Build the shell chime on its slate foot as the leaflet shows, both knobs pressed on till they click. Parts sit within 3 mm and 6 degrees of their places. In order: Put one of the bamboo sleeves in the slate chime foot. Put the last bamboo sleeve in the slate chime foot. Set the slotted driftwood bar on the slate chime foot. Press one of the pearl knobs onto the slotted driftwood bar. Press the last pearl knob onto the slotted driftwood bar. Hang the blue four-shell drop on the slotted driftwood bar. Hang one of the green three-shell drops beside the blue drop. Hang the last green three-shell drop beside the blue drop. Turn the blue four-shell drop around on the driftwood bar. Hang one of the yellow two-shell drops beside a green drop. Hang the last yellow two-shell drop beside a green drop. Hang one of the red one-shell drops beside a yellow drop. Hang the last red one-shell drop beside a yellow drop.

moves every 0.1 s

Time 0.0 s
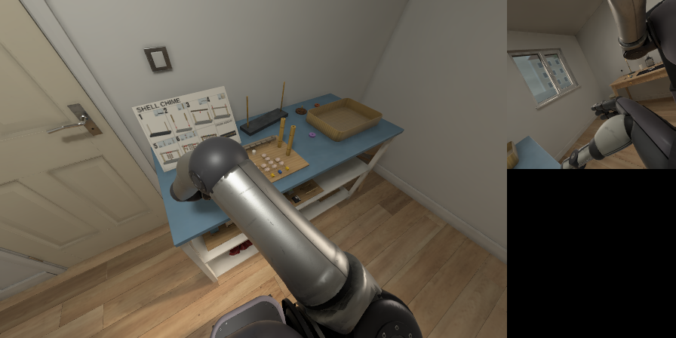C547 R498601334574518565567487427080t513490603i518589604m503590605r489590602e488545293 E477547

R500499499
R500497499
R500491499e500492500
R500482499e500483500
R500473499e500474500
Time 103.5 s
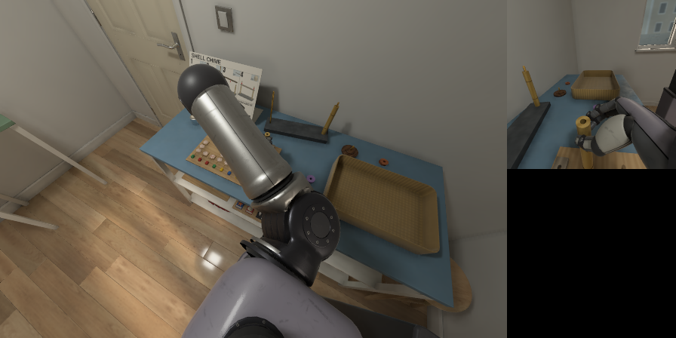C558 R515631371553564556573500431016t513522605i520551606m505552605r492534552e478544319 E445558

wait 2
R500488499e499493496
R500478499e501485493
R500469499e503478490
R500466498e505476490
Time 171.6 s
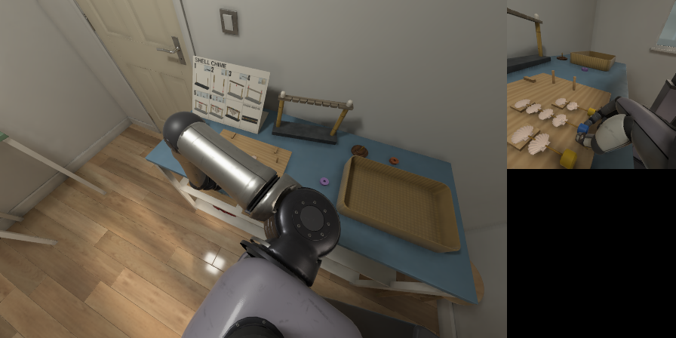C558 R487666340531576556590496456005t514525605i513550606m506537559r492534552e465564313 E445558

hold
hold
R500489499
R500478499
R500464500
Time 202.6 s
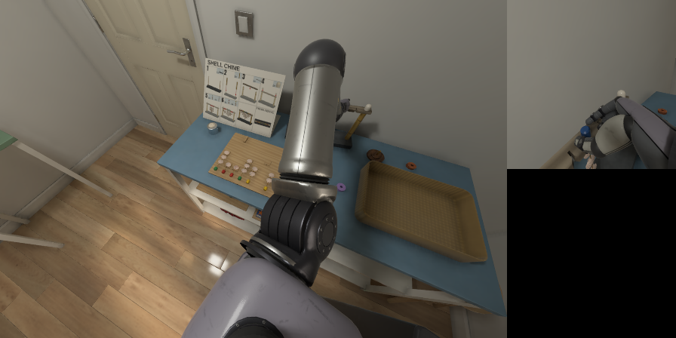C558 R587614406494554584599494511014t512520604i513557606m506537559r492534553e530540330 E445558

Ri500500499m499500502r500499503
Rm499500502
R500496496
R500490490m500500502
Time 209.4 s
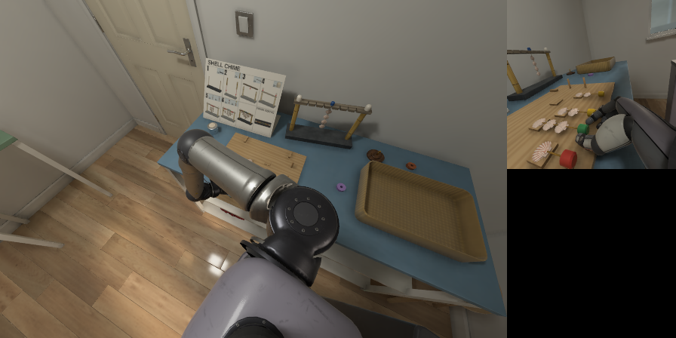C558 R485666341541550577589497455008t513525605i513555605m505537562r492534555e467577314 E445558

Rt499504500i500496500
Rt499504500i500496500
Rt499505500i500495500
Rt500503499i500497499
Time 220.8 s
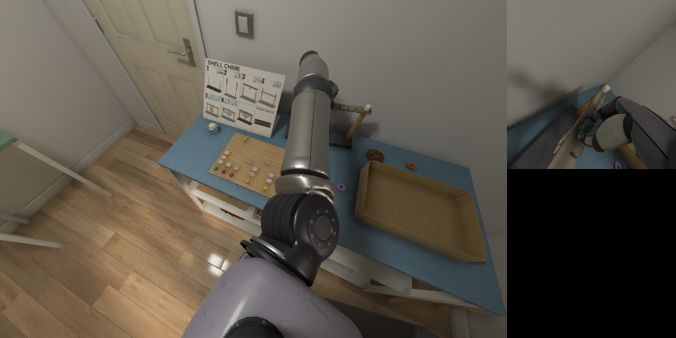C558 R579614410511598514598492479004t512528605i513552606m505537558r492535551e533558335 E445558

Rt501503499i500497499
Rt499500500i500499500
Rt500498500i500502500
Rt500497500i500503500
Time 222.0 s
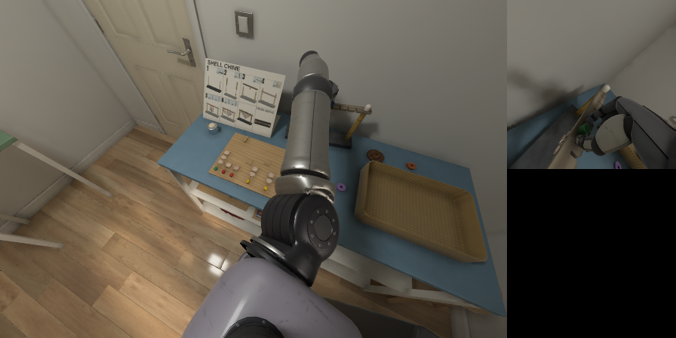C558 R579614410511598514598492479012t512522605i513557606m505537560r492534555e533558335 E445558

R496482492501500500500m500500502r500500501
R495483484503500499500e493458489
R493487473507500498500
R493492460510500497500
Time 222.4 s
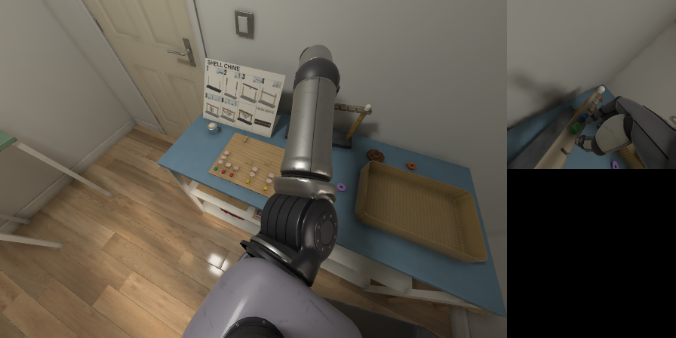C558 R577610406511598517598492480012t512522605i513557606m505536562r492534555e531546332 E445558

R493496452512500497500
R493499447513501498500
R493501454511501499500
R495501470
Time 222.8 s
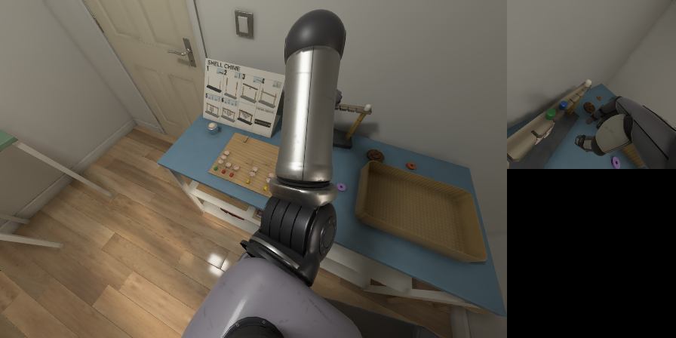C558 R575609392514594531597492478012t512522605i513557606m505536562r492534555e522528324 E445558

hold
hold
R500500499500500500500
hold
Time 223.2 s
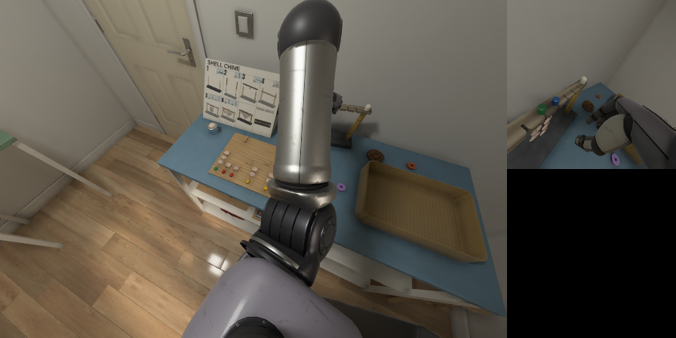C558 R574609388514593533597493478012t512522605i513557606m505536562r492534555e520526322 E445558

hold
hold
hold
hold
R479506495t501497500i500502500e483501501
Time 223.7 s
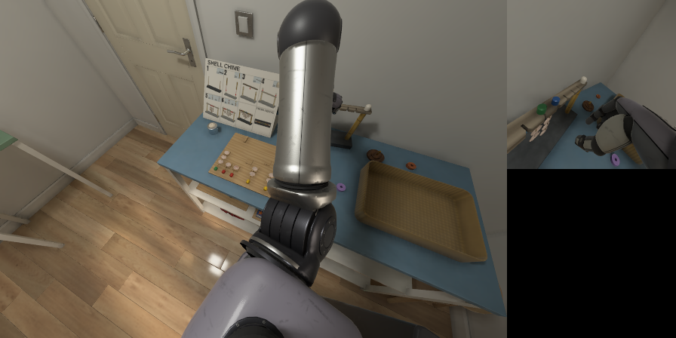C558 R574609388514593533597493478012t512522605i513557606m505536562r492534555e520526322 E445558

R458513490
R442520487
R437523486501501499500
R438526486505502498500
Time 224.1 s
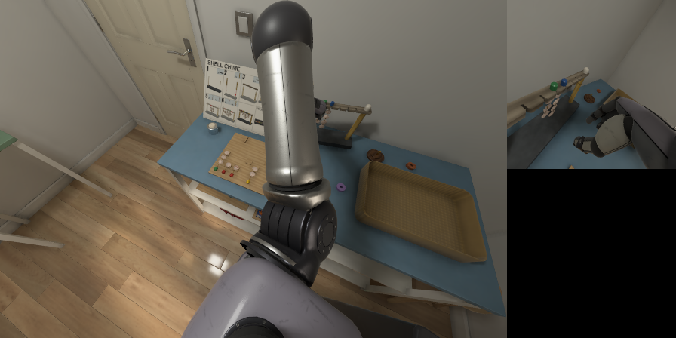C558 R559614386515593534597493478016t513519605i513559606m505537562r492534555e509527322 E445558

R439528486511504497500e439521495
R439530485515505496500e430530491
R439532484518506495500
R440534484519506495500
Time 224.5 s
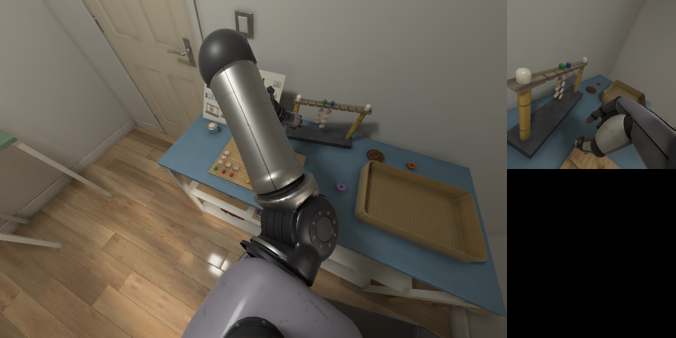C558 R539624382521586546596492472016t513519605i513559606m505537562r492534555e487535320 E445558

R441537485520506495500e442546481
R443538485520506495500e452547481
R444539485520506494500e462547483
R444540486520506494500e470549485
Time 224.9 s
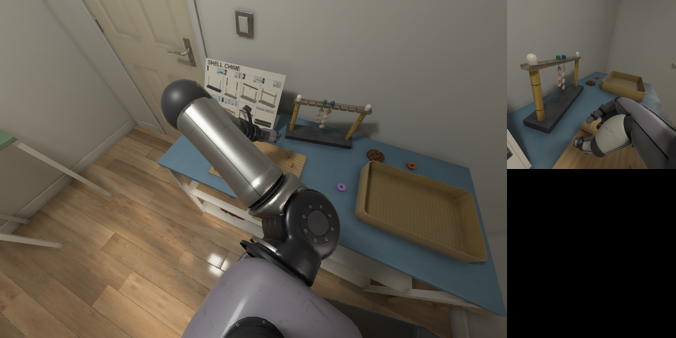C558 R520636378530572563593493463016t513519605i513559606m505537562r492534555e469550314 E445558

R445541486519506495500e478550489
R448540487519506495500e484551490
R454536488517505496500
R468526491512504497500
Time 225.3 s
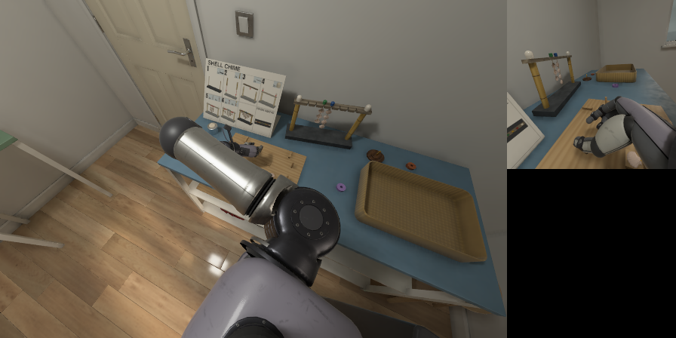C558 R503649375539555574590496456016t513519605i513559606m505537562r492534555e463567310 E445558

hold
hold
hold
hold
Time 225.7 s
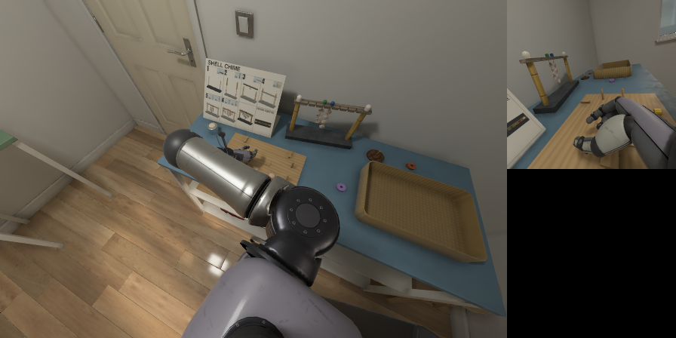C558 R499652374542550576589497454016t513519605i513559606m505537562r492534555e462572309 E445558

hold
hold
hold
R501498499
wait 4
B503507500
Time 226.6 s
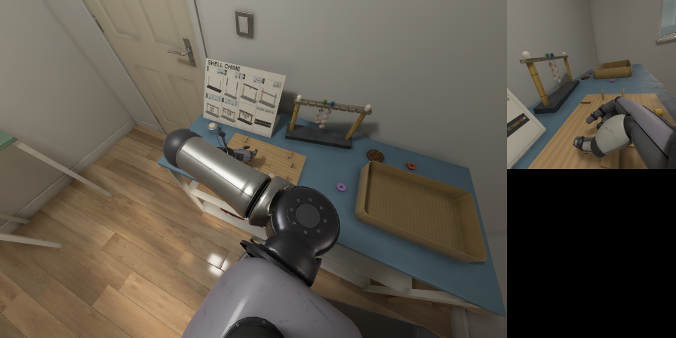C558 R499652374541550576589497454016t513519605i513559606m505537562r492534555e462572309 E445558

B509518500
B515531499
B520541499
B523549499
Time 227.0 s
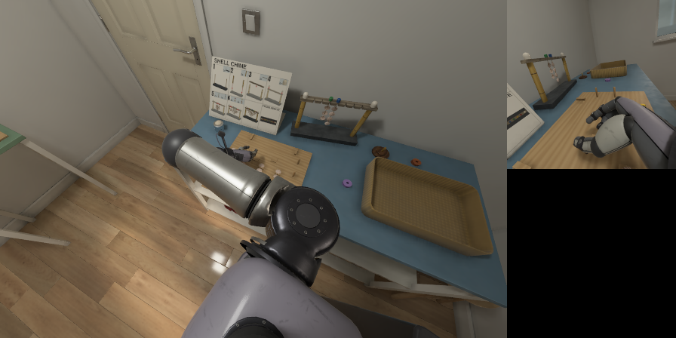C558 R498652373541550576589497454016t513519605i513559606m505537562r492534555e461572308 E445558

B526554499
B527556499
B526554499
B523549500
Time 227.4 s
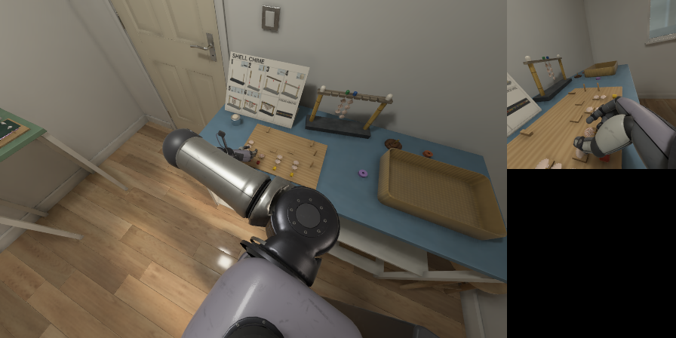C558 R499652374541550576589497454016t513519605i513559606m505537562r492534555e463572309 E445558

B519540500
B514530499
B508518499
hold
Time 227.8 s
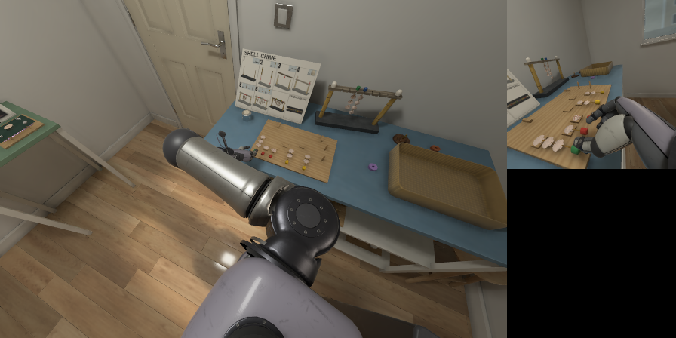C558 R500652374542550576589497454016t513519605i513559606m505537562r492534555e464572310 E445558

hold
hold
hold
hold
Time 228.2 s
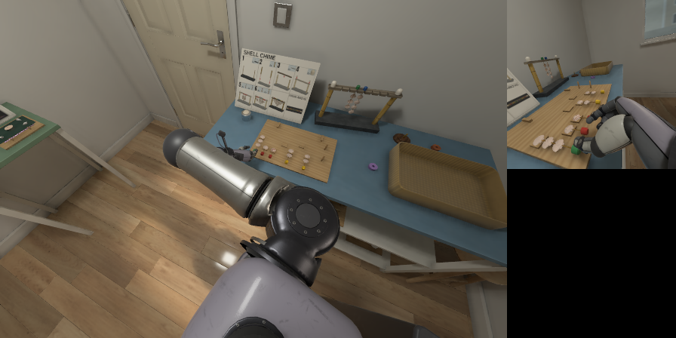C558 R499652374541550576589497454016t513519605i513559606m505537562r492534555e462572309 E445558

hold
hold
hold
R498511495e503507503
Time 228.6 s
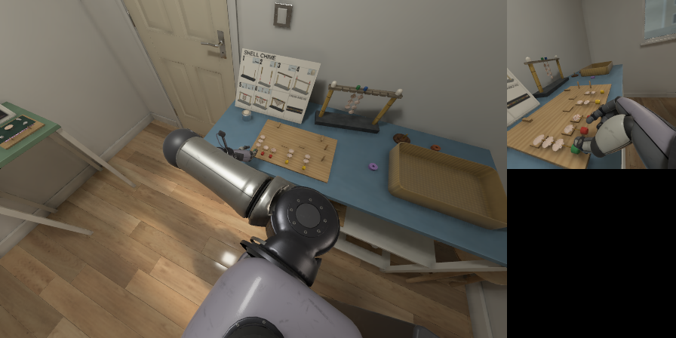C558 R499652374541550576589497454016t513519605i513559606m505537562r492534555e462572309 E445558

R495522491500499500500e504515503
R495521491e504514503
R497512495
hold
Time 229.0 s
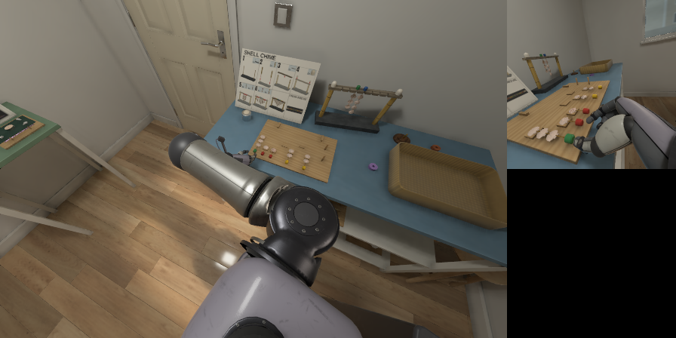C558 R498658372541550576589497454016t513519605i513559606m505537562r492534555e464576310 E445558

hold
hold
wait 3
R504506507
R508513514501499500500
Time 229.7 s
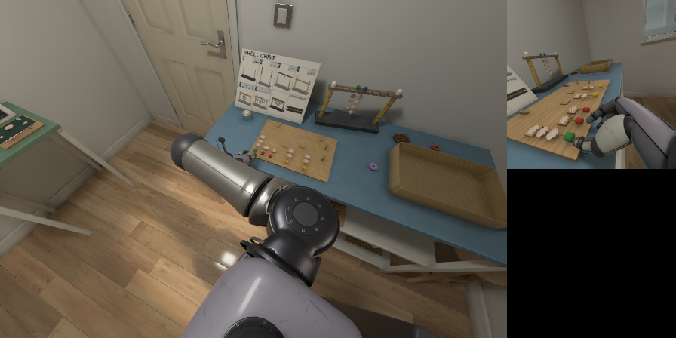C558 R498659373541550576589497455016t513519605i513559606m505537562r492534555e464577311 E445558

R510516518
R510515517
R508512514
R507510511
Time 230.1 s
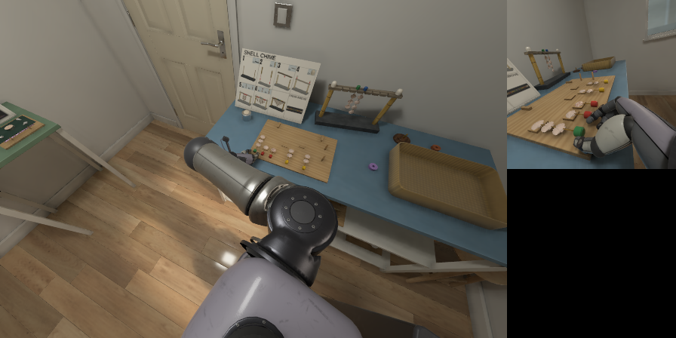C558 R501664379540550577589497455016t513519605i513559606m505537562r492534555e468584314 E445558

R504507507
hold
hold
Rt500507500i500495500
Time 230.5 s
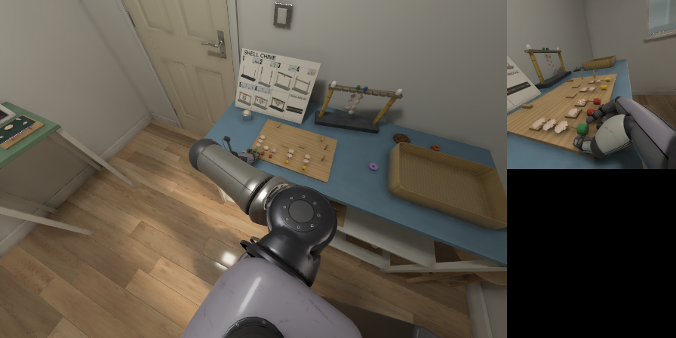C558 R502666380540550577589497455016t513519605i513559606m505537562r492534555e470587315 E445558

Ri499494500
Rt499507500i500494500
Rt499506499i500493499
Rt499506500i501493500
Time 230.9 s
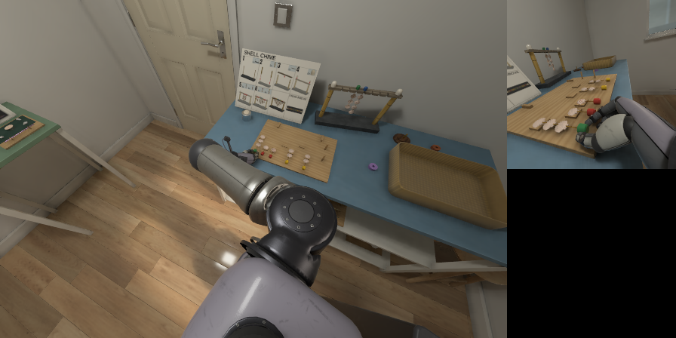C558 R502666380540550577589497455005t513526605i513552606m505537562r492534555e470587315 E445558

Rt499502499i500498499
Rt500506498i501495498m500500499r500500499
Rm500500497r500500498
Rt500507498i501493498r500500497
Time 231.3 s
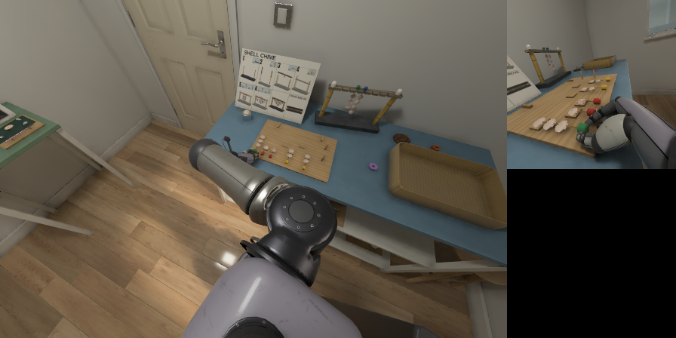C558 R502666380540550577589497455004t514527605i513552605m505537561r492534554e470587315 E445558

Ri501494499m500500497
hold
Rm500500498r500501498
hold
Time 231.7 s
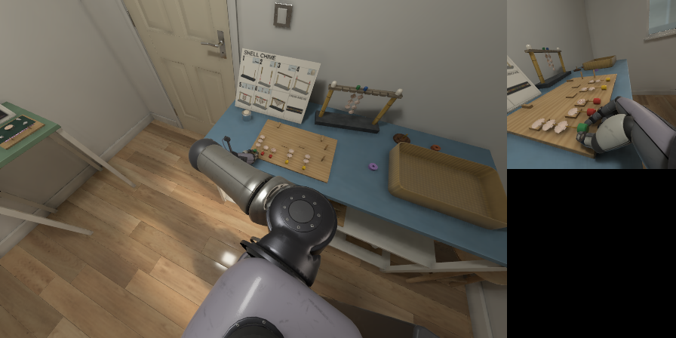C558 R502666380540550577589497455004t513527605i513551606m505537558r492534552e470587315 E445558

hold
R500491499
R500482499
R500474499
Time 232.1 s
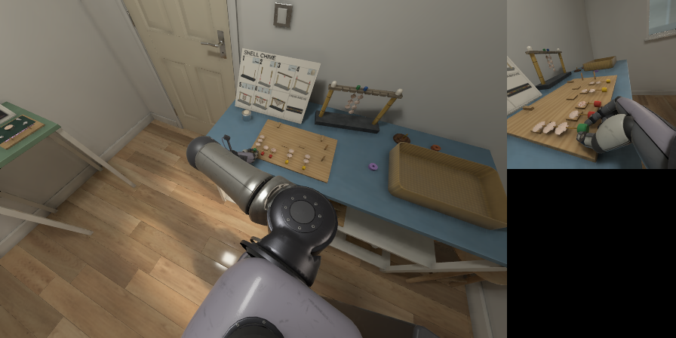C558 R502663380540550577589497455004t513527605i513551606m506537558r492535551e469584315 E445558

R501470499
R501463499e491466496
R500459499e492463496
R500467499e494470495
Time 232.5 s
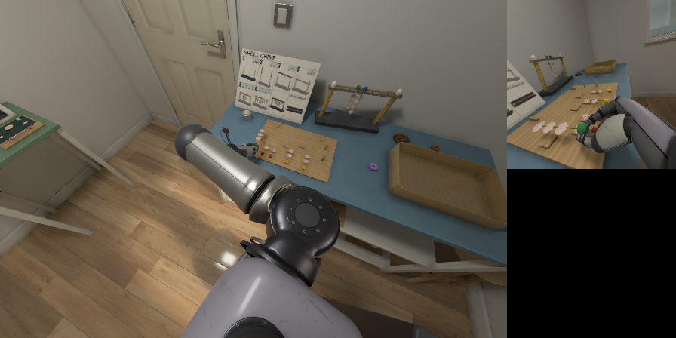C558 R502651380540550577590498456004t513527605i513551606m506537558r492535551e467574314 E445558

Re497484497
hold
hold
hold
hold
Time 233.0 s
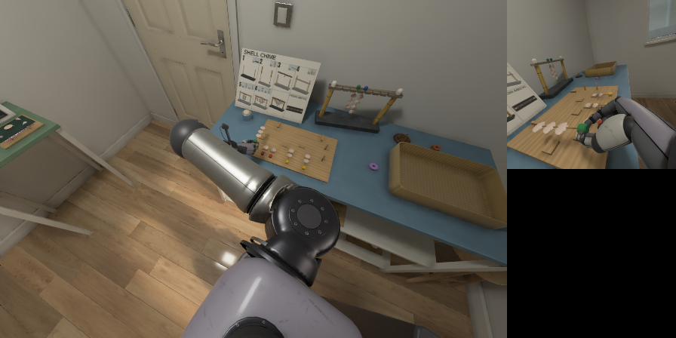C558 R502648380540550577589497455004t513527605i513551606m506537558r492535551e466569314 E445558

B498498501
B493493503
R501499499 B485486506
B476479509
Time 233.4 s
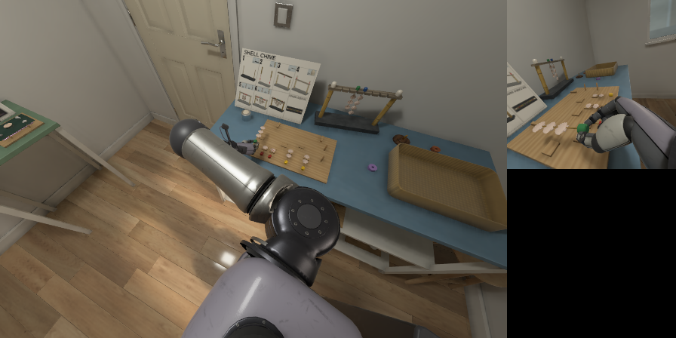C558 R503648380540549577589497455004t513527605i513551606m506537558r492535551e467569314 E445558

B468473512
Rt502506499 B462467515
B458462518
B454458519
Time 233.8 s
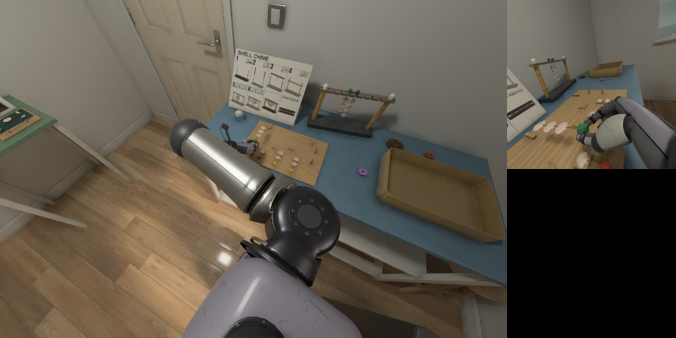C558 R502648380540549577589497455004t514527605i513551606m506537558r492535551e466569314 E445558

B451456520
B450454520
B450454520
B451456520
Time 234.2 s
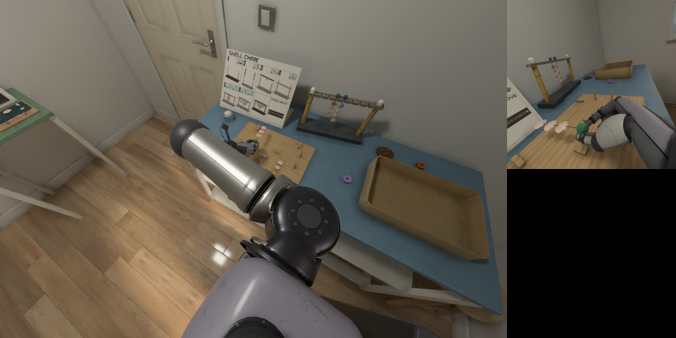C558 R502648380540550577589497455004t514527605i513551606m506537558r492535551e466569314 E445558

B454459519
B459462517
B464467515
B470473512
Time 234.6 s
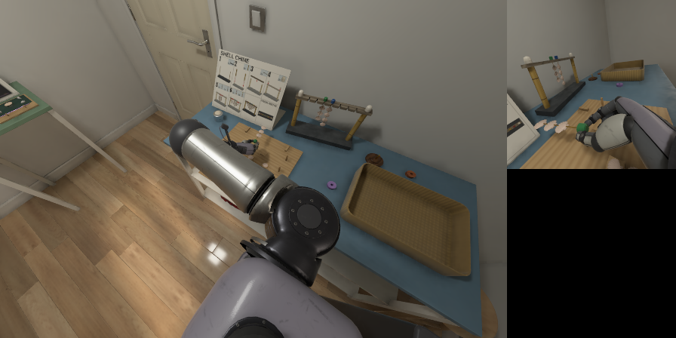C558 R502648380540550577589498455004t514527605i513551606m506537558r492535551e465569314 E445558

B476479509
B484486506
B493494503
hold
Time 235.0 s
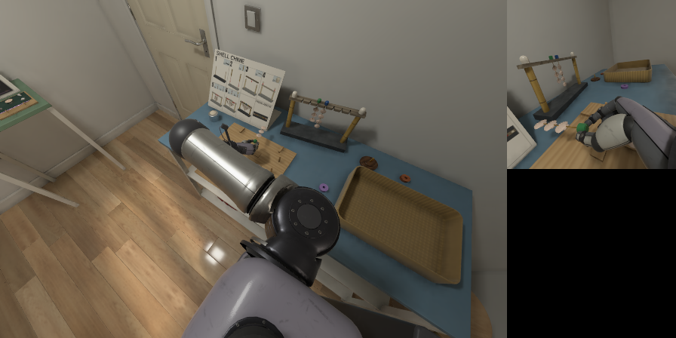C558 R501648380540550577589498455004t514527605i513551606m506537558r492535551e464569313 E445558

hold
R517485499495500502500 B500500500
R538471499490500504500
R554459497487500506500t499506498
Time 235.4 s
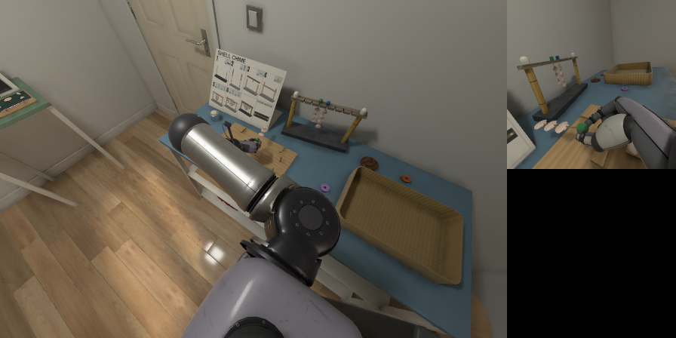C558 R507645380539554575589497455004t514527605i513551606m506537558r492535551e468564315 E445558

R557457496485500507500
R556457495485500507500e533441509
R557457495485500506500
R558458496485500506500
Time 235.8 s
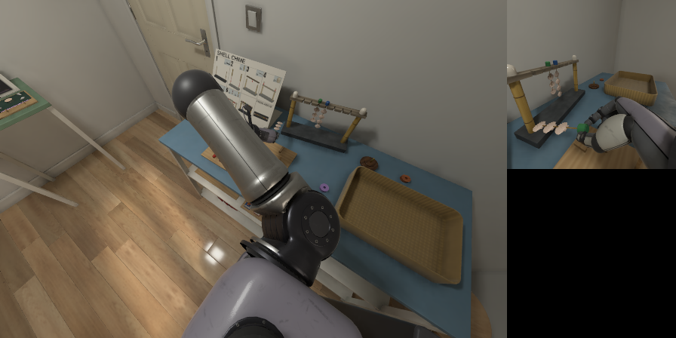C558 R525631379534568565590496456004t513527605i513551606m506537558r492535551e477544318 E445558

R558459496484500506500
R558460496484500507500
R559460496485500506500
R559461496485500506500e562464495
